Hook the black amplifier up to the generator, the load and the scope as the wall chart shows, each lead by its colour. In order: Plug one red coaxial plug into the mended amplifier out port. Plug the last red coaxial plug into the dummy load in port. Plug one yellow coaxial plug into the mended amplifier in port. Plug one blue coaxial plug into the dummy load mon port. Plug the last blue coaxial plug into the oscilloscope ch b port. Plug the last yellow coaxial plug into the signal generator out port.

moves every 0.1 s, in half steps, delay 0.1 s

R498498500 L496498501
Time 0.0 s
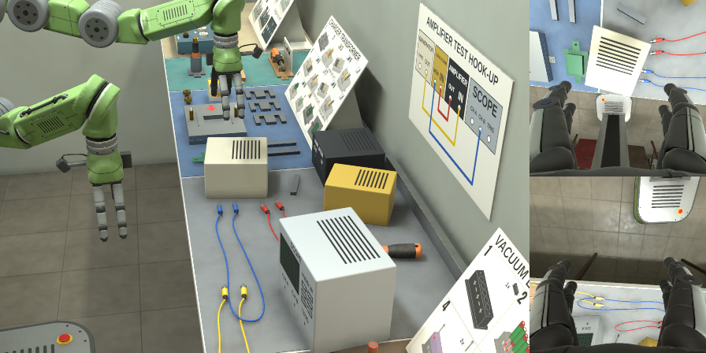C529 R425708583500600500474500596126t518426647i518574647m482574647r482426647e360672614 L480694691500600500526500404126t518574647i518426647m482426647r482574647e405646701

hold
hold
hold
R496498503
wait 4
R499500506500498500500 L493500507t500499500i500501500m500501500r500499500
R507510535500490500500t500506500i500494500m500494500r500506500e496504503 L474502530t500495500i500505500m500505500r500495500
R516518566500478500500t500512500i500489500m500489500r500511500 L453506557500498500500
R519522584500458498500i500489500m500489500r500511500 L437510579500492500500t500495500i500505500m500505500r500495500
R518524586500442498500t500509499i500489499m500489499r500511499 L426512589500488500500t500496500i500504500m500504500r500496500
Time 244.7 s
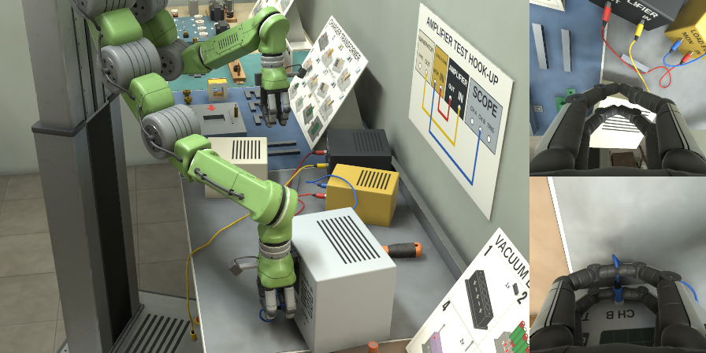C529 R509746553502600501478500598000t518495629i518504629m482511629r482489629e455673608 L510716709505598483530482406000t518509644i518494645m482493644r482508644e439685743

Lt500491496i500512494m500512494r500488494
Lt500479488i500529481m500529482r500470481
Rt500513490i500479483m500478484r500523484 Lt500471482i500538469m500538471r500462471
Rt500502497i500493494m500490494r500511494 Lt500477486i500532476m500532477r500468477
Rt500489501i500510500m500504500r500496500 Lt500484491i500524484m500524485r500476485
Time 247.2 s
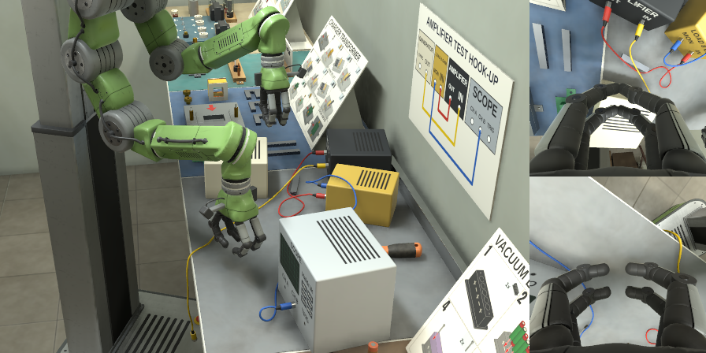C529 R489738601500600500427500568019t518482630i518517630m482518630r482482630e424686643 L510716709505598483530482406000t518506642i518497643m482496642r482505642e440685742

R513506566502484499500 Lt500491495i500515492m500515492r500485492
R509504540502494499500 Lt500498499i500506498m500506498r500494498
R502502517 Lt500505501i500496502m500496502r500504502
R498500504501500502500 Lt500505501i500496502m500496502r500504502
hold
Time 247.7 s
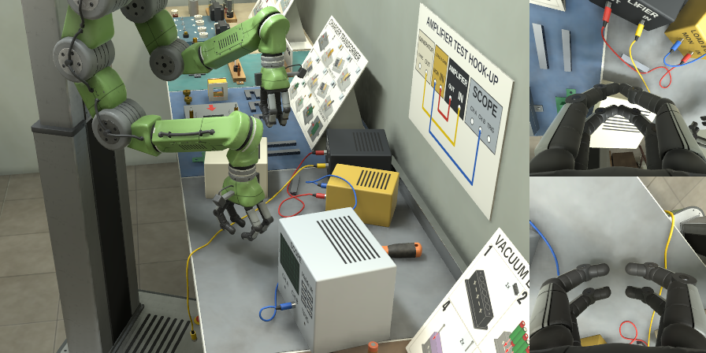C529 R491740614500600500420500560019t518482630i518517630m482518630r482482630e421686644 L510716709505598483530482406000t518509643i518495644m482494644r482508644e440685742

Lt500494498i500508496m500508496r500491496
Lt500480491i500526484m500526484r500474484
Lt500471482i500538469m500538470r500461470
Lt500477486i500532476m500532476r500467476
R502500499 Lt500484491i500524484m500524485r500476485
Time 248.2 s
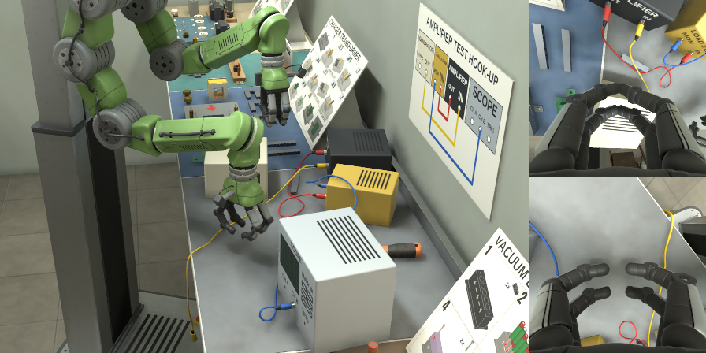C529 R491740614499600500420499559019t518482630i518517630m482518630r482482630e422686644 L510716709505598483530482406000t518506642i518497643m482496642r482505642e440685742

Lt500491495i500515491m500515492r500485492
Lt500498498i500506497m500506497r500494497
R498498501 Lt500505502i500496502m500496502r500504502
Li500496502m500496502r500504502
hold
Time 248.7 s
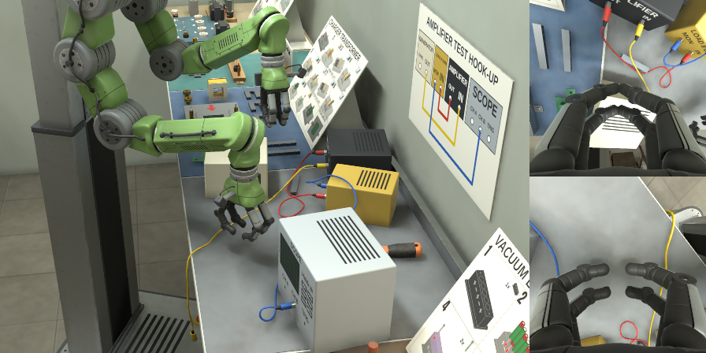C529 R492740613499600500420499559019t518482630i518517630m482518630r482482630e422686644 L510716709505598483530482406000t518509643i518495644m482494643r482508644e440685742

Lt500494497i500508496m500508496r500491496 B495500500
Lt500481490i500526484m500526484r500474484 B482500500
Lt500471482i500538470m500538471r500461471 B467500500
Lt500477486i500532476m500533476r500468476 B456500500
Lt500484491i500524485m500524485r500476485 B453500500
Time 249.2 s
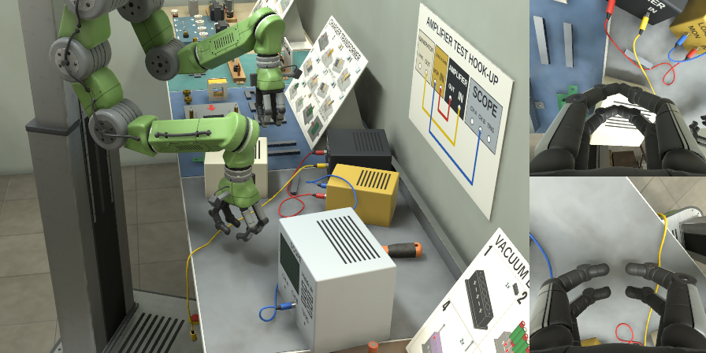C529 R484740615499600500420499559019t518482630i518517630m482518630r482482630e409686647 L502716711505598483530483406000t518506643i518497643m482496642r482505642e427685746

Lt500491495i500515492m500515492r500485492 B458500500
Lt500498498i500506497m500506497r500494497 B471500500
Lt500505502i500496502m500496502r500504502 B488500500
Lm500496502r500504502
Lt500503501i500496502
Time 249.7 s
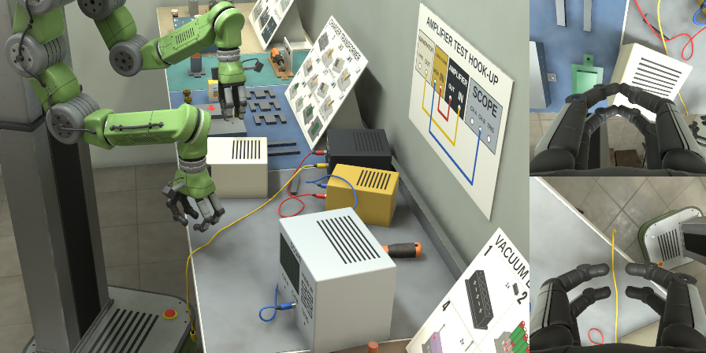C529 R465739620500600500420500559019t518482630i518518630m482518630r482482630e398686650 L483715716506598483530482406000t518509644i518495644m482494643r482508644e416685749

R504502499500500500500 Lt500495498i500506497m500507497r500493497
Lt500482491i500525485m500525485r500475485
Lt500472483i500538471m500537472r500462472
Lt500476485i500533475m500533475r500466475
Lt500483490i500525483m500525484r500475484
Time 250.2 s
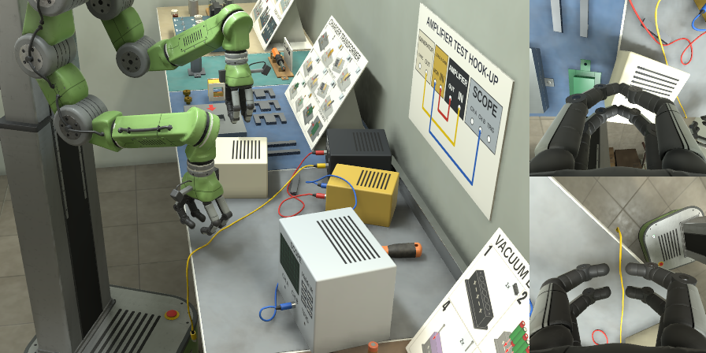C529 R467739620500600500420500559019t518482630i518518630m482518630r482482630e397686651 L485715716505598483530482406000t518506643i518497643m482496642r482505643e415685749

Lt500490494i500516491m500516491r500484491
Lt500497498i500507497m500507497r500493497
Lt500504501i500497502m500497502r500503502
Lt500504501i500496502m500496502r500504502
Li500496502
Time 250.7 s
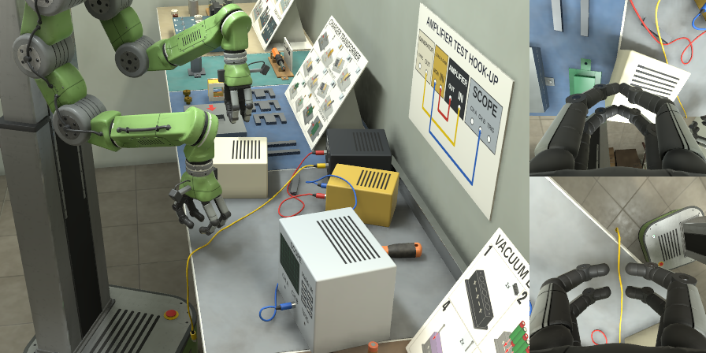C529 R468740619500600500420500559019t518482630i518518630m482518630r482482630e398686650 L486716716505598483530482406000t518509643i518495644m482494644r482507644e415685749

Lt500498500i500502499m500502499r500498499
Lt500484493i500521488m500520488r500479488
Lt500473484i500536473m500535474r500465474
Lt500474483i500535472m500534473r500466473
Lt500482489i500527481m500526482r500474482
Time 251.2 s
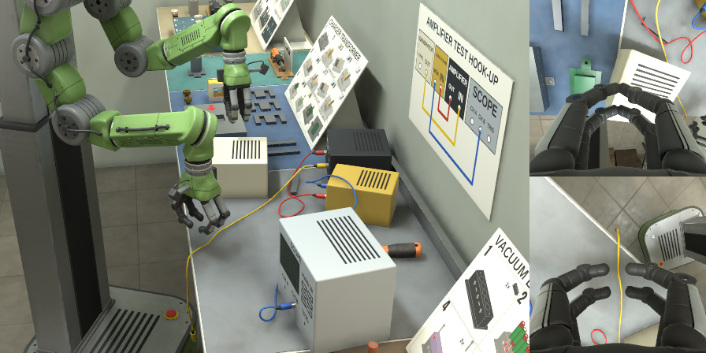C529 R467740620500600500420500559019t518482630i518518630m482518630r482482630e398686650 L486716716505598483530482406000t518506643i518496643m482496642r482505642e415685749

Lt500489494i500518489m500517490r500483490
Lt500496497i500509495m500508496r500492496
Lt500503500i500499500m500498501r500502501
Lt500505501i500496502m500495502r500505502
Lm500496502r500504502
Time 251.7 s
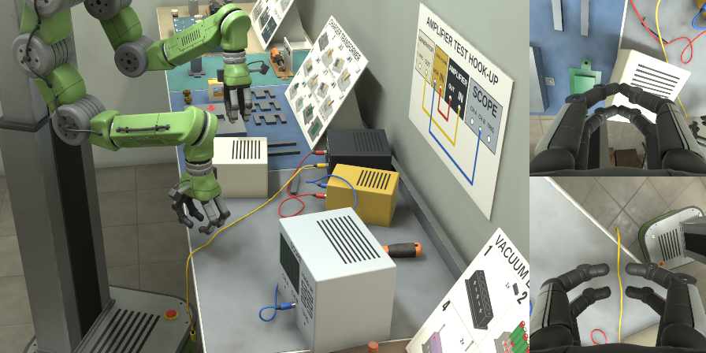C529 R467740620500600500420500559019t518482630i518518630m482518630r482482630e398686650 L486716716505598483530482406000t518509643i518495644m482493643r482508643e415685749

Lt500502501
Lt500487494i500517490m500517491r500483491
Lt500475486i500533476m500533477r500467477
Lt500472482i500537470m500537471r500463471
Lt500481489i500527481m500527482r500473482
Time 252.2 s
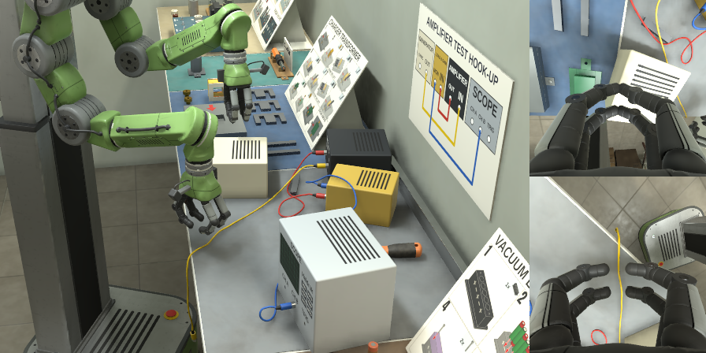C529 R468740620500600500420500559019t518482630i518518630m482518630r482482630e398686650 L486716716505598483530482406000t518506642i518496643m482496641r482505641e415685749

Lt500488493i500519488m500518489r500481489
Lt500495498i500510495m500509496r500490496
Lt500502501i500501501m500500501r500500501
Lt500506502i500496503m500495503r500505503
Li500496502
Lm500497501r500503501
Lt500487494i500517490m500517491r500483491
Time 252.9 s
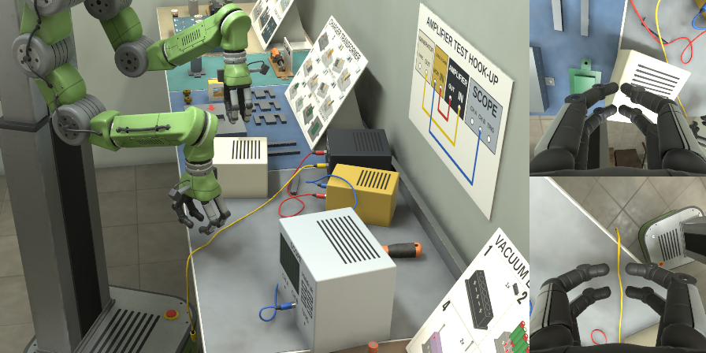C529 R468740620500600500420500559019t518482630i518518630m482518630r482482630e398686650 L486716716505598483530482406004t518512644i518492645m482491644r482510645e415685749

Lt500475486i500533476m500533477r500467477
Lt500471482i500537470m500537471r500463471
Lt500480488i500528480m500527481r500472481
Lt500487493i500520488m500519489r500481489
Lt500494497i500511495m500510495r500490495
Lt500501500i500501500m500500501r500500501
Lt500505501i500496502m500495502r500505502
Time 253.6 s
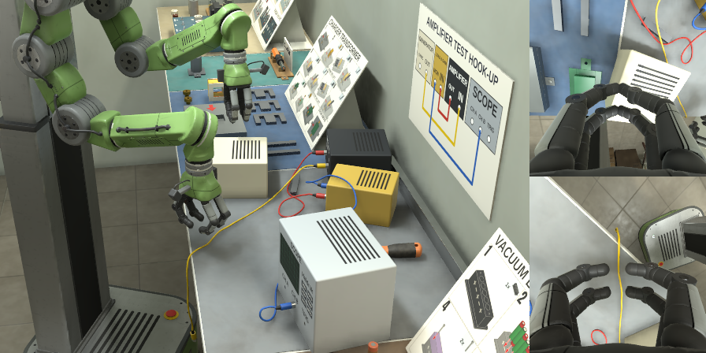C529 R468740620500600500420500559019t518482630i518518630m482518630r482482630e398686650 L486716716505598483530482406000t518507643i518496644m482495643r482506643e415685749

Lt500504501i500496502r500504502
Lm500497501
Lt500490496i500514493m500514493r500486493
Lt500477488i500530479m500531480r500469480
Lt500471482i500538469m500538471r500462471
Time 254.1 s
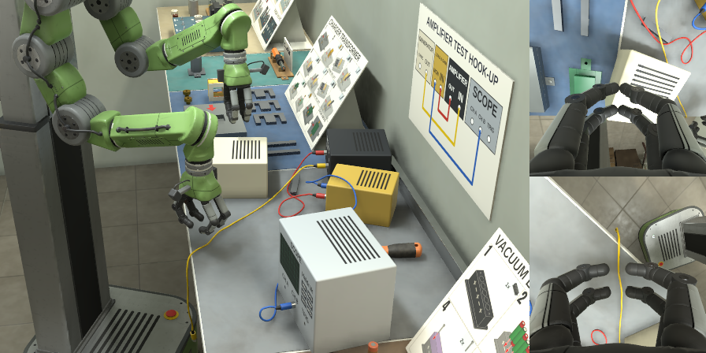C529 R468740620500600500420500559019t518482630i518518630m482518630r482482630e398686650 L486716716505598483530482406000t518507643i518496643m482495642r482506642e415685749

R498502501 Lt500477486i500532476m500532477r500468477
R498516501500502500500 Lt500484491i500524484m500523485r500476485
R500534500500504500500 Lt500491495i500515491m500515492r500485492
R501544502500504500500 Lt500498499i500506497m500505498r500494498
R501546502500504500500 Lt500505501i500496502m500495502r500504502
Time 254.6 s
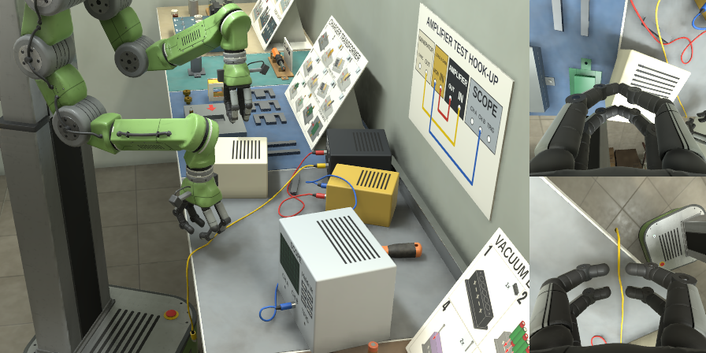C529 R468746620499600500421499561019t518482630i518518630m482518630r482482630e398688650 L486716716505598483530482406000t518506643i518496643m482495642r482506643e415685749

R500542500 Lt500505501i500496502r500504502
R498538501499502498500 Lt500504501
R498528501 Lt500491496i500513493m500513493r500487493
R497518500 Lt500478488i500530479m500530480r500470480
R497510500 Lt500471482i500538469m500537471r500463471
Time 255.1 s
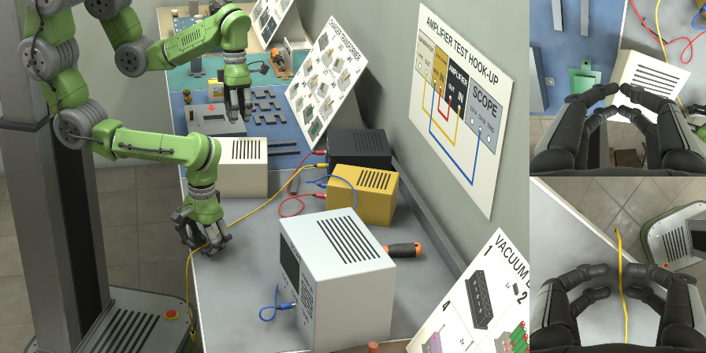C529 R468755620500600500422500563019t518483630i518518630m482518630r482482630e398689650 L486716716505598483530482406000t518507642i518497643m482495642r482506642e415685749

Lt500479488i500529479m500529480r500471480
Rt500505501i500496501m500496501r500504501 Lt500486493i500521487m500520488r500479488
Lt500493496i500513493m500511494r500488494
R496506501 Lt500500499i500503500m500502500r500498500
Rt500503500i500495500m500495500r500505500 Lt500505502i500496503m500495503r500505503
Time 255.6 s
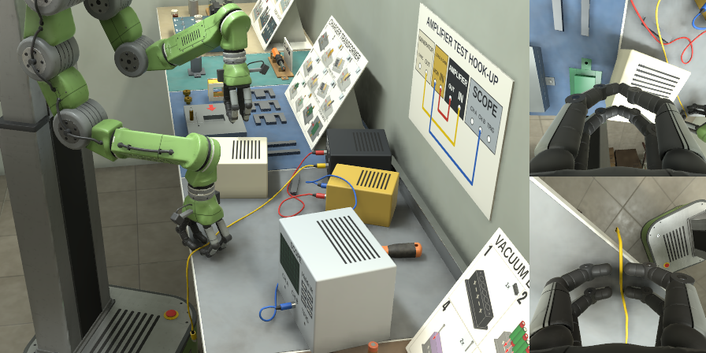C529 R468755620500600500422500563012t518487631i518515631m482516631r482485631e398689650 L486716716505598483530482406000t518507643i518496643m482495642r482506643e415685749

Rt500503500i500495500m500495500r500505500 Li500496502
Ri500495500m500495500r500505500 Lr500503501
Rt500503500i500495500m500495500r500505500 Lt500490495i500514492m500514493r500486492
Rt500503500i500495500m500495500r500505500 Lt500477487i500530479m500530480r500469479
Rt500503500i500495500r500505500 Lt500471482i500538470m500537471r500463471
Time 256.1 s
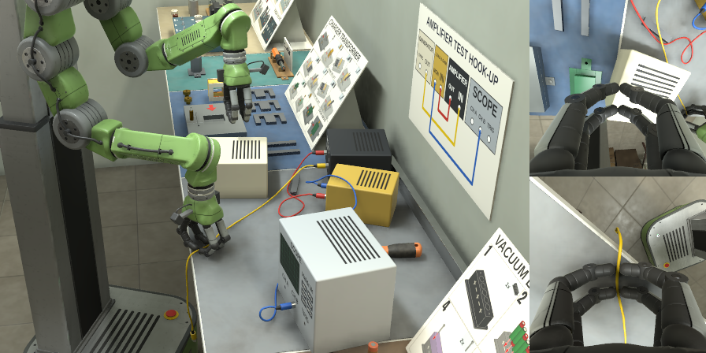C529 R468755620500600500422500563003t518490630i518509630m482510630r482491630e398689650 L486716716505598483530482406000t518507643i518497643m482495642r482506642e415685749

Rt500503500i500495500m500496500r500504500 Lt500479487i500529479m500529479r500471480
Rt500504500m500496500r500505500 Lt500486492i500521487m500520487r500480488
Rt500504500i500495500m500495500r500505500 Lt500493496i500513493m500511494r500489494
Rt500505500i500495500 Lt500500499i500503499m500502499r500498499
Rt500500499i500499499m500494499r500503499 Lt500505502i500496503m500495503r500505503
Rt500503498i500494497m500494497r500506497
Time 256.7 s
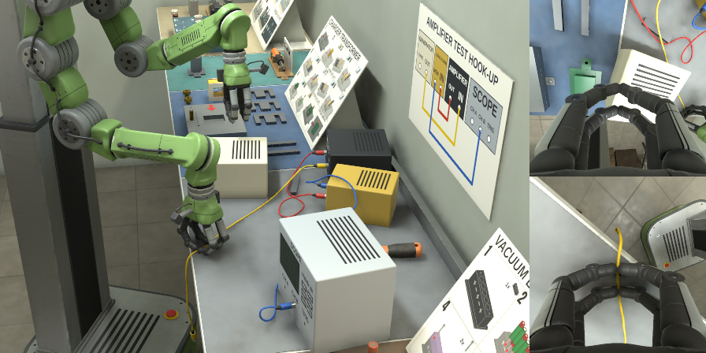C529 R468755620500600500422500563000t518493632i518508632m482508632r482493632e398689650 L485716716505598483530482406000t518508643i518496643m482494642r482507642e415685749

Rt500506495i500489493m500490493r500510493 Lt500503501m500497502
Rt500510494i500486491m500486491r500515491 Lt500490495i500513492m500514493r500486493
Rt500509494 Lt500477487i500530478m500531479r500469480
Lt500471482i500537469m500538470r500462471
Rr500514492 Lt500479488i500529479m500530479r500470480
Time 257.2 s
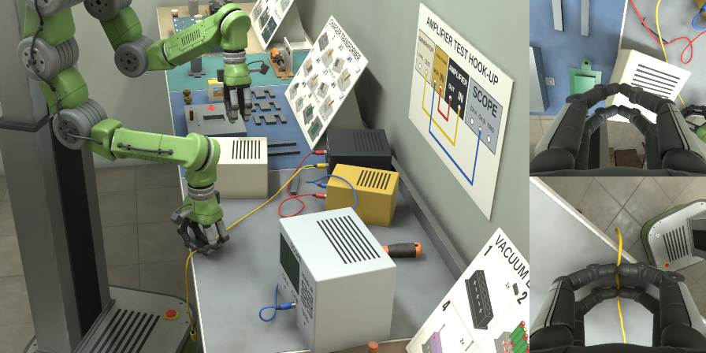C529 R468755620500600500422500563000t518494630i518508630m482508631r482493631e398689650 L486716716505598483530482406000t518507642i518497643m482495642r482505642e415685749

Lt500486492i500521487m500521487r500479487
Lt500493496i500512494m500512494r500488494
Lt500500499i500503499m500503499r500497499
Lt500505501i500496502m500496502r500504502
Li500496502m500496502r500504502
R498500501t500509494i500485491m500485491r500515491
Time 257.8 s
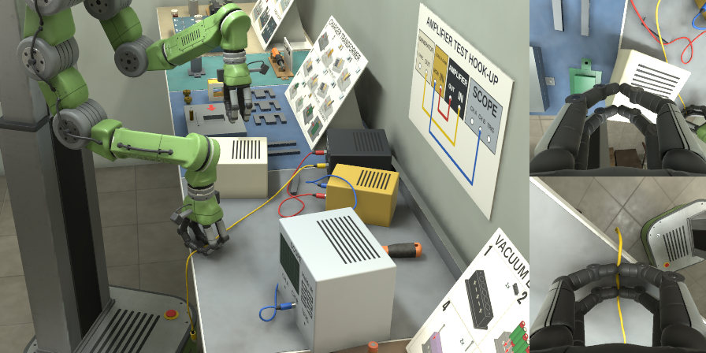C529 R468755620500600500422500563000t518494630i518508630m482508631r482493631e398689650 L486716716505598483530482406000t518510643i518494645m482492644r482508644e415685749

R501488504r500516490 Lt500490496i500513493m500514493r500487493
R505470506 Lt500477488i500530479m500530480r500470480
R511454509i500485491 Lt500471483i500538470m500537471r500463471
R516444510500498500500m500484490 Lt500479488i500530479m500529479r500471480
R528438510500494500500 Lt500486492i500522486m500521487r500479487
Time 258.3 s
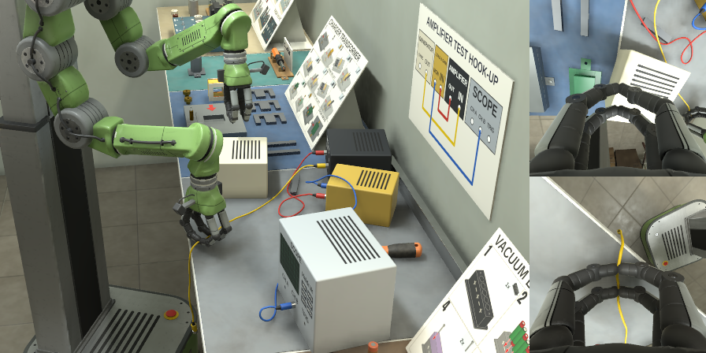C529 R471746621500600500422500562000t518494630i518507630m482508631r482494631e399688650 L486716716505598483530482406000t518506642i518496643m482496642r482505642e415685749

R541436507500488500500 Lt500493496i500513493m500512494r500488494
R551440503501480502500 Lt500500499i500503499m500502499r500498500
R558448505501474502500 Lt500505501i500496502m500495502r500505502
R566456506500470500500 Lr500505502
R569466506500466500500 Lt500503501
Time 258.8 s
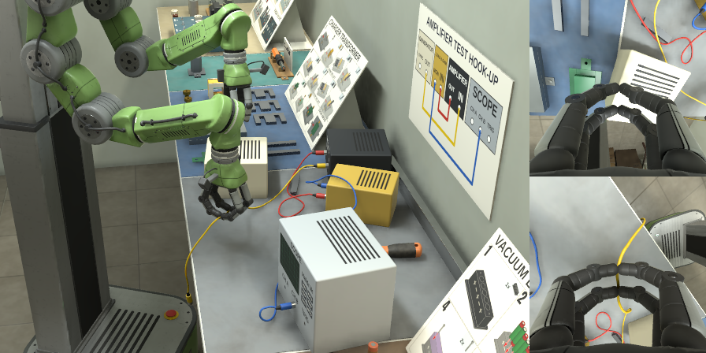C529 R485732623499600500411499545000t518494630i518507631m482507631r482493631e413683646 L486716716505598483530482406000t518510643i518494645m482492644r482509644e415685749

R573474508502462499500 Lt500490496i500514493m500514493r500487493
R576484508500460497500 Lt500478488i500530479m500531480r500469480
R576494508499460496500 Lt500471482i500538470m500538471r500462471
R576498508498460491500 Lt500479488i500530479m500529480r500470481
R577502509495460486500 Lt500486493i500521487m500521488r500479488
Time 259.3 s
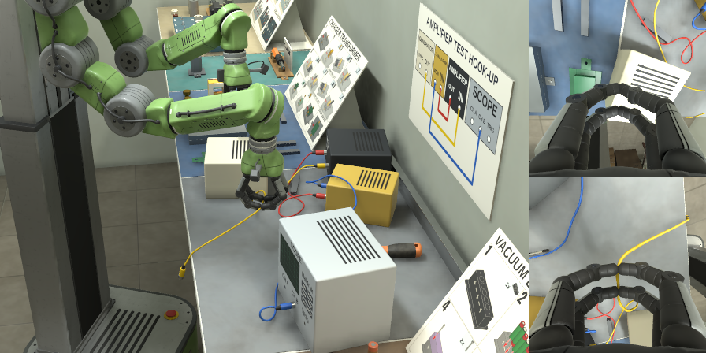C529 R507728625502600500400502510000t518494630i518507631m482507631r482494631e431676643 L486716716505598483530482406000t518506642i518497643m482496642r482505642e415685749

R575508509494460481500 Lt500493496i500513493m500512494r500488494
R572518509493462480500 Lt500500499i500503499m500503500r500497500
R568528507493466480500 Lt500505501i500496502m500496502r500504502
R561536505493472483500 Lm500496502r500504502
R551542503492476485500
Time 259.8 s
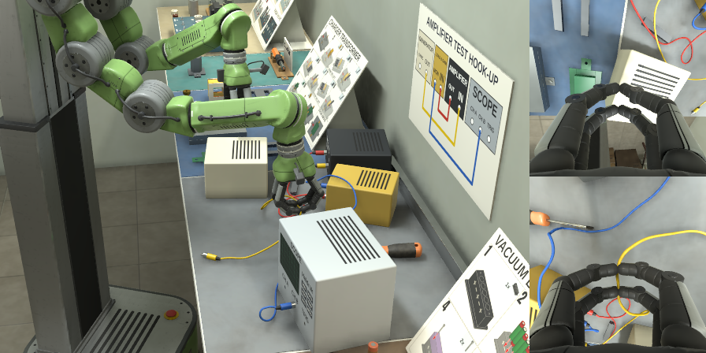C529 R527734627517598496404516476000t518494630i518507631m482507631r482494631e440674643 L486716716505598483530482406000t518510643i518494645m482493644r482509644e415685749

R541546504495482488500 Lt500490496i500513493m500513493r500486493
R532546504498488489500 Lt500477488i500530479m500530480r500469480
R525542502498496489500 Lt500471483i500537470m500537471r500463471
R521538500498500491500 Lt500479488i500530479m500529479r500471480
R517532501 Lt500486492i500522486m500521487r500479487
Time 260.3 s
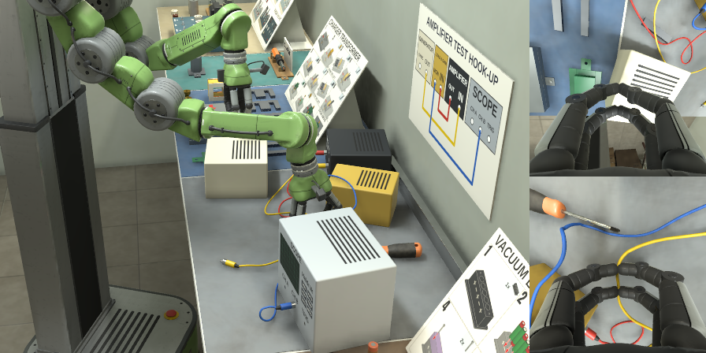C529 R537746627525597495409522466000t518494630i518507631m482507631r482494631e446673643 L486716716505598483530482406000t518506643i518496643m482496642r482505642e415685749

R511522501 Lt500493496i500513493m500512493r500488494
R504510499500500497500 Lt500500499i500503499m500502499r500498499
Lt500505501i500496502m500495502r500505502
Lr500505502
Lt500503501
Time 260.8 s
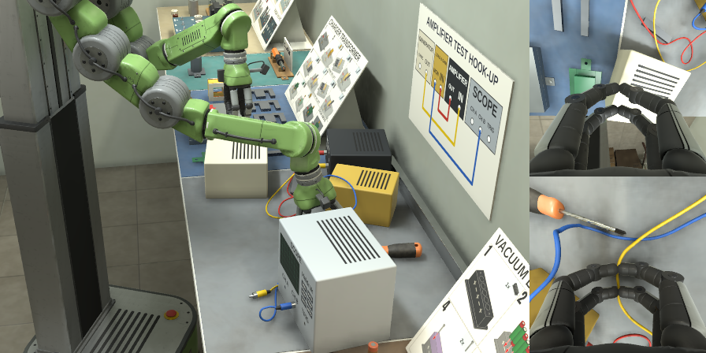C529 R539749627527596495409524465000t518494630i518507631m482507631r482494631e447672643 L486716716505598483530482406000t518510643i518494645m482492644r482509644e415685749

Lt500490496i500514493m500514493r500487493
Lt500478488i500530479m500531480r500469480
Lt500471482i500538470m500538471r500462471
R498498501 Lt500477485i500532475m500532476r500468477
Lt500484491i500524484m500524485r500476485
